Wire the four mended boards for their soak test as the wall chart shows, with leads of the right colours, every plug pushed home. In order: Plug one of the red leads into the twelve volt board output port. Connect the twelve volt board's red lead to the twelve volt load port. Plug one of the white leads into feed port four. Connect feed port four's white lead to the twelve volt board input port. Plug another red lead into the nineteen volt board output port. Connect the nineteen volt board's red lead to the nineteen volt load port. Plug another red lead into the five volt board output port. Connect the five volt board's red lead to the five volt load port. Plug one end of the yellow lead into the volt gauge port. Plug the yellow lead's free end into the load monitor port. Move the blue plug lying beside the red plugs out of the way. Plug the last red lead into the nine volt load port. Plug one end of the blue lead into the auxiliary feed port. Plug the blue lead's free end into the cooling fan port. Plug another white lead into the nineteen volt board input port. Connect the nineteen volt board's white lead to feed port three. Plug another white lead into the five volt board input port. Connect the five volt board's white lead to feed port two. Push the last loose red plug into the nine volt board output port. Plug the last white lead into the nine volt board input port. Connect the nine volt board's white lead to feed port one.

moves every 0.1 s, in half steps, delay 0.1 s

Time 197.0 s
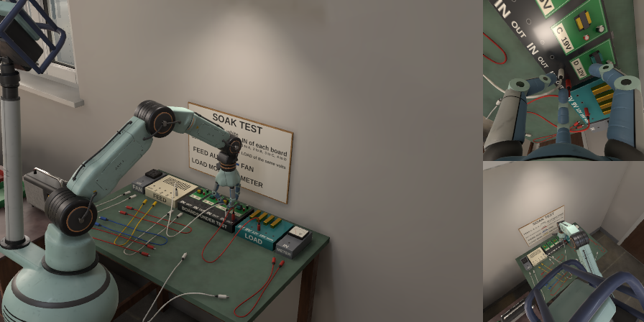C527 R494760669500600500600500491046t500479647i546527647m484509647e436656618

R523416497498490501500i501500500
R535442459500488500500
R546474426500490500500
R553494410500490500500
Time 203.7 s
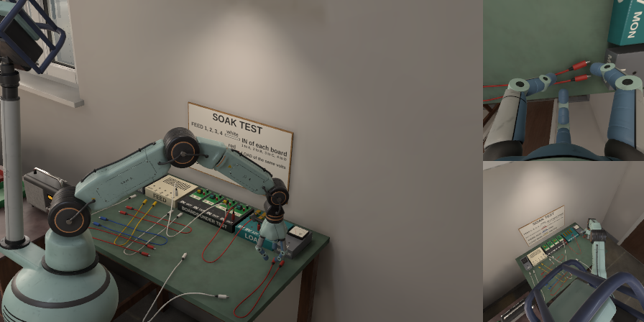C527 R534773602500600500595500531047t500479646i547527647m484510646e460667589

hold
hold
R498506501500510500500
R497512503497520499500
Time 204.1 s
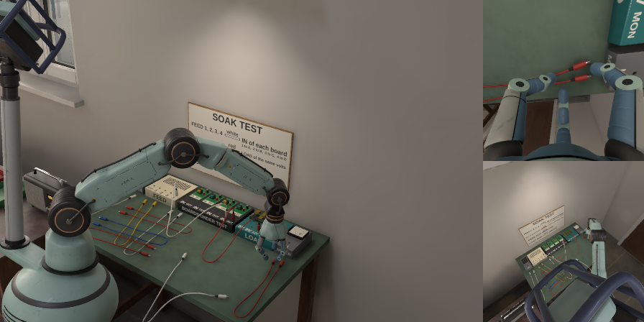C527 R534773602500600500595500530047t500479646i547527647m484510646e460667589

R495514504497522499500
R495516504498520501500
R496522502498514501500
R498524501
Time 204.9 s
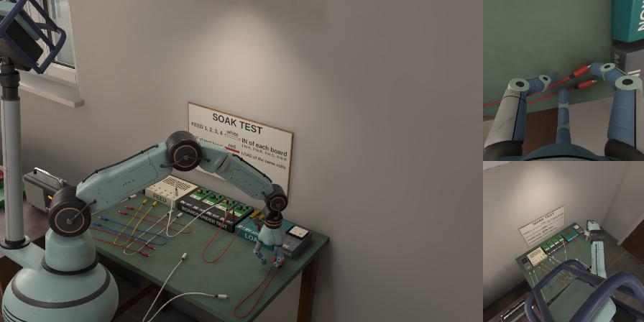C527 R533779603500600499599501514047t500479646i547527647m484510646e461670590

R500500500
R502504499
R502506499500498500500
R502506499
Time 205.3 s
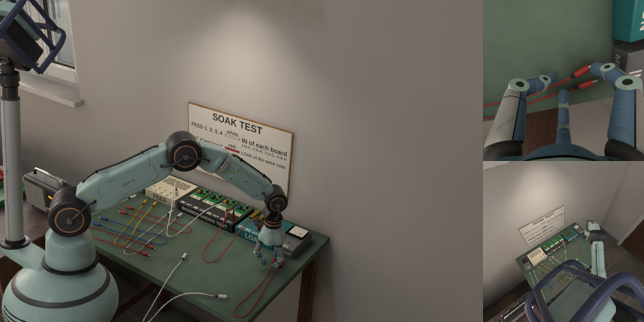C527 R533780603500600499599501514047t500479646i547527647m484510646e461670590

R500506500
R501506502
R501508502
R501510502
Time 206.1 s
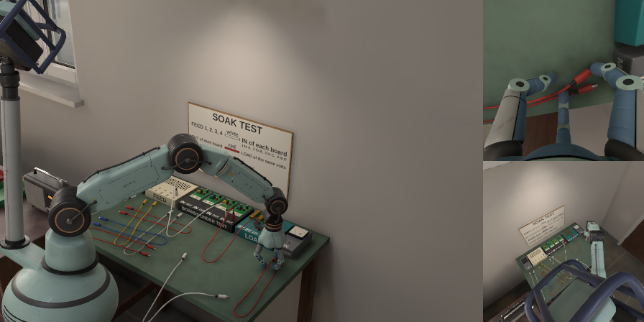C527 R533783604500600499599501515047t500479646i547527646m484510646e462672591

Ri498500500
Ri499500501
Rt500510501i500500502m506496501
Ri501500501
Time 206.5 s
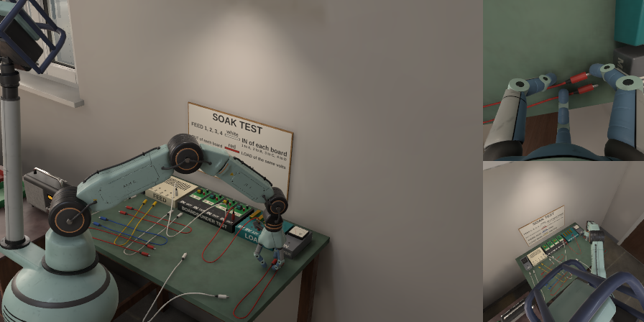C527 R533783603500600499599501515046t500479646i546527646m484510646e462672591

Rt500512499i501500500m507495499
Rt500508498m507496498
hold
hold
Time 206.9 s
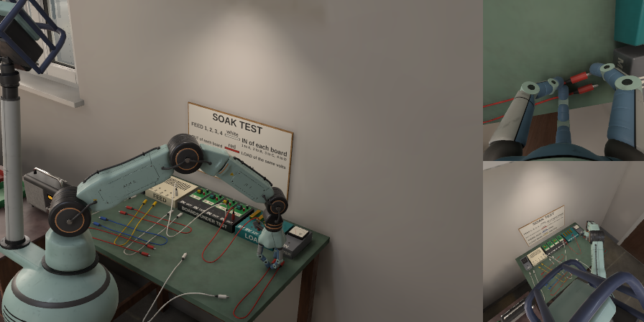C527 R533783603500600499599501515032t500492646i547527647m492505646e462672591

hold
hold
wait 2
R500502500
R500504500
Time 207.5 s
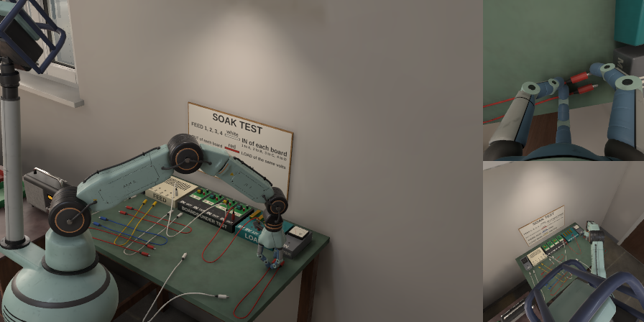C527 R533783603500600499599501515031t500493646i547527647m492505647e462672591

R500504500
hold
hold
Rt500490500m493504500
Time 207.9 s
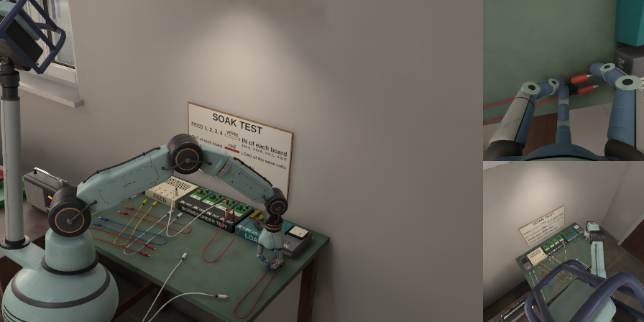C527 R533783603500600499599500515031t500493646i547527647m492505647e462672591

Ri501501500
Rt500489501m493504500
Rt500494501
Rm497501500
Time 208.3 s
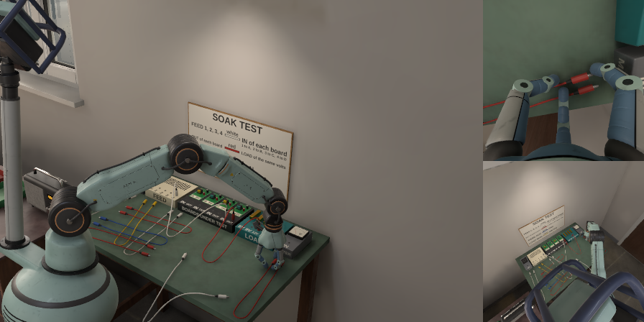C527 R533783603500600499599500515043t500483646i547527647m486508646e462672591

hold
Rt500499500
Ri501500500
hold
Ri502500500
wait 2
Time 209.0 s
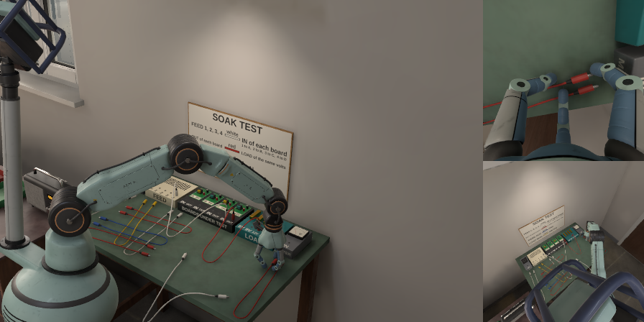C527 R533783603500600499599500515047t500479647i547527646m483509646e462672591

R498482496502510499500
R497460493502518499500
R496452491502516499500i499500500
R497458493
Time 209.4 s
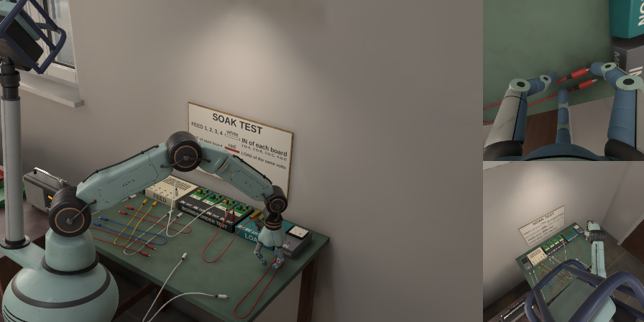C527 R533779603500600500600500508048t500479647i548527647m483509646e461669590

R498474496
hold
hold
R501512502499506503500
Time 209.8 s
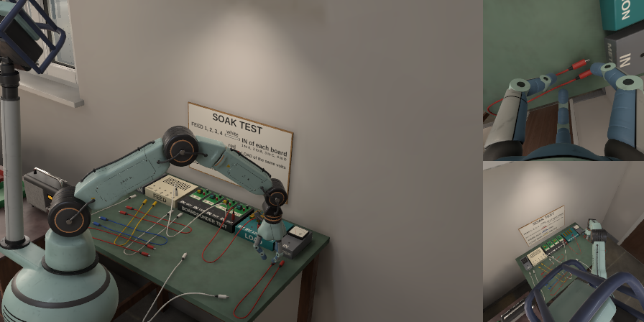C527 R533773602500600500600500505047t500479647i548527647m483509646e459665589

R501524502497510503500
R500530500
R500528500
R498516501
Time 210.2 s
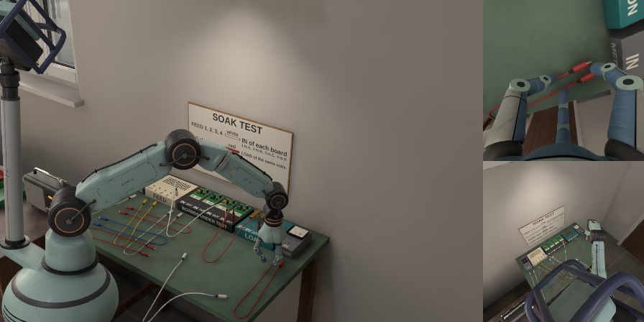C527 R533777602499600499600501501047t500479647i548527647m483509646e461669590

R500506500
hold
hold
R500502500499498498500
R500504500499496498500
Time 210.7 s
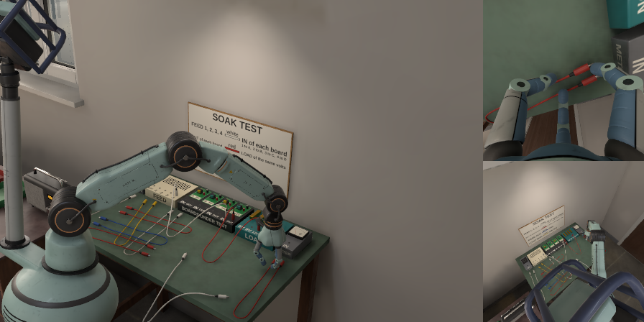C527 R533780602499600499600501501047t500479647i548527647m483509646e462670590

R503504501500496500500
R503504501
R500506500
R501508502
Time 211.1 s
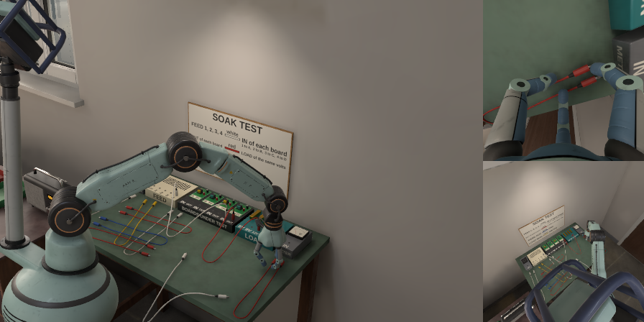C527 R533780602499600499600501503047t500479647i548527647m483509646e462670590

R501510502
R501510502
R501506502i499500500
Ri498499500
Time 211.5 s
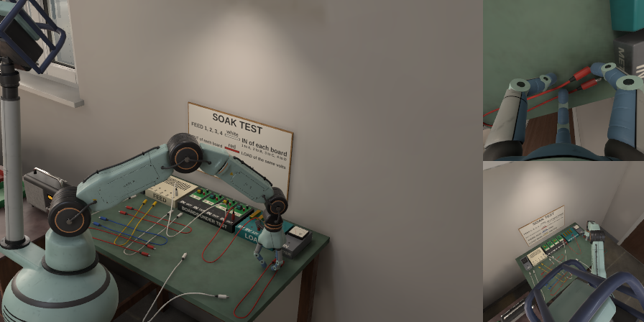C527 R533782602499600499600501503048t500479647i548527646m483509646e462672590

Ri497499501
Ri496499501
Ri496498501
Ri496498501
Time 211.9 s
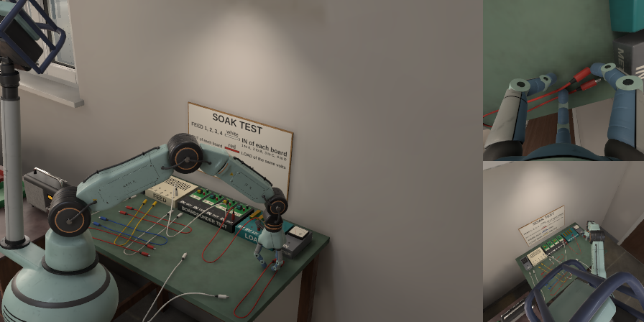C527 R533782602499600499600501503047t500479647i547528647m483509646e462672590

Ri497497500
Ri499498500
Ri502499499
Ri504501499
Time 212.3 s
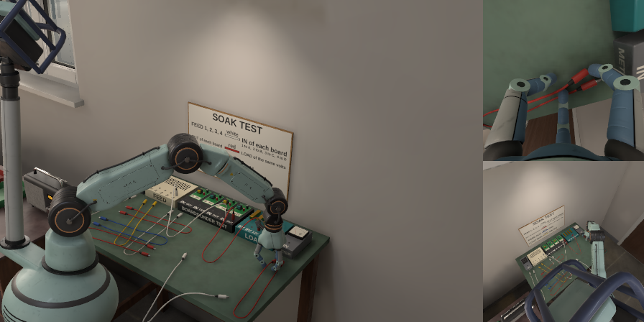C527 R533782602499600499600501503045t500479647i544526647m483509646e462672590

Ri506503498
Ri506504498
Ri502502500
Ri498500501
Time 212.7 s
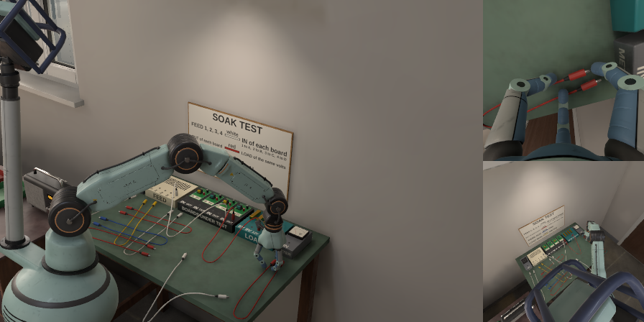C527 R533782602499600499600501503049t500479647i550528645m483509646e462672590

hold
Ri497499501
Rt500509500m507497501
Rt500511500
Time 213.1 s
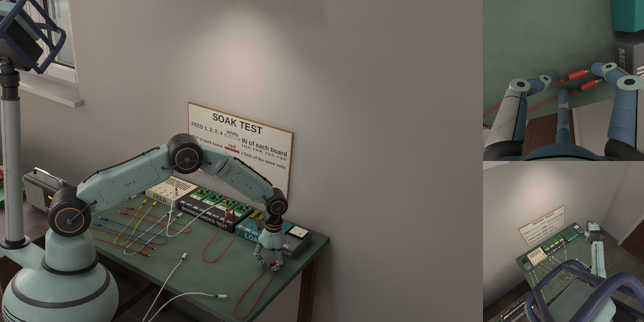C527 R533782602499600499600501503048t500479647i548528646m483509646e462672590

Rt500512499m508496499
Rt500508499m507496498
Rt500504499
Rm503498499
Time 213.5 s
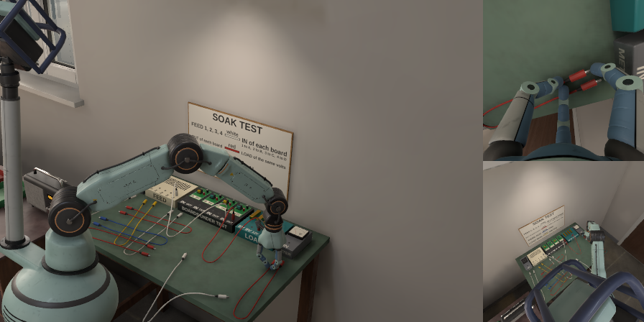C527 R533782602499600499600501503033t500492646i547527647m491505647e462672590

hold
hold
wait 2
Rt500491500m493504500
hold
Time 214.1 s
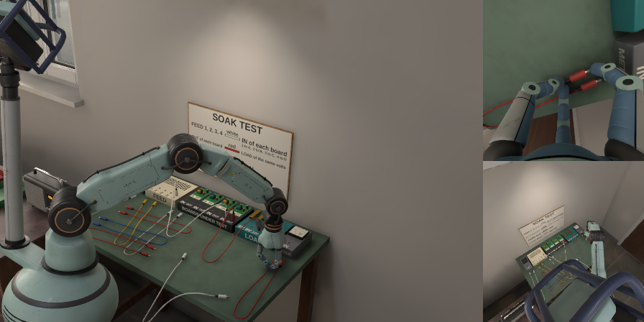C527 R533782602499600499600501503032t500492646i547528647m492505646e462672590

Rt500489500m493504500
Rt500493500m495503500
hold
hold
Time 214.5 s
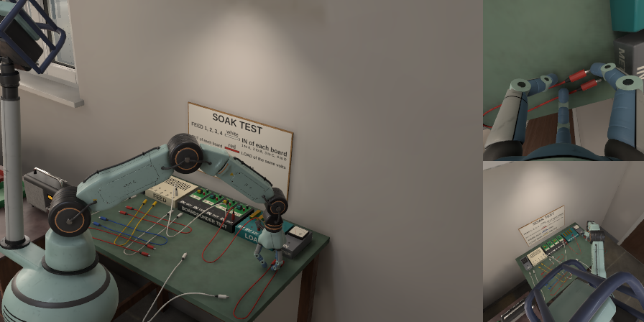C527 R533782602499600499600501503046t500480646i547528647m485509646e462672590

hold
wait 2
R499482498
R498462496502500499500
R498456494
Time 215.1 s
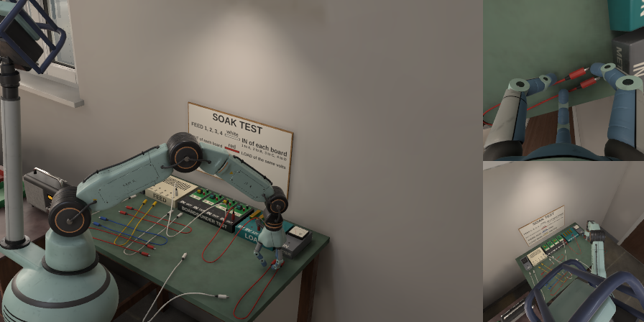C527 R533780602499600499600501503047t500479646i547527647m484510646e462671590

R498460496502500499500
R499476498
hold
hold
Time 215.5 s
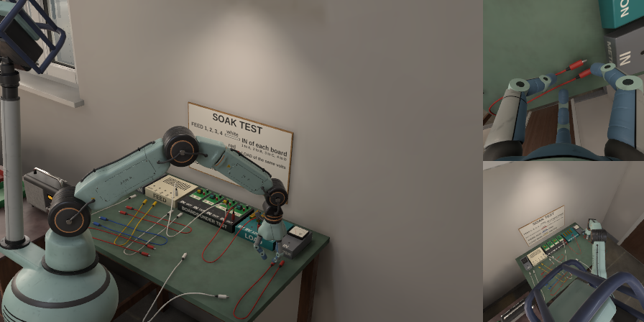C527 R533773601500600500600500503047t500479646i547527647m484510646e459665589

hold
R497512497498502501500
R494526496498504501500
R495530498
R497528499
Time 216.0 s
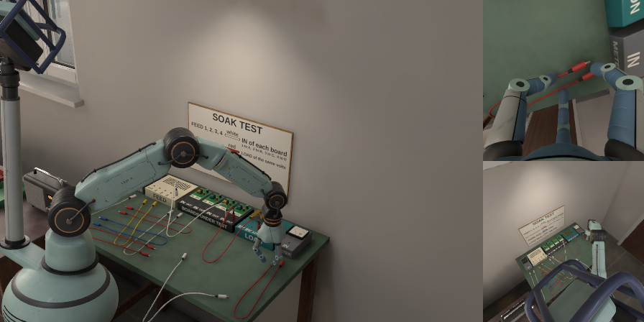C527 R532777601500600499600500501047t500479646i547527647m484510646e460667589

R500516500
hold
hold
R500502500498500501500
R502504499
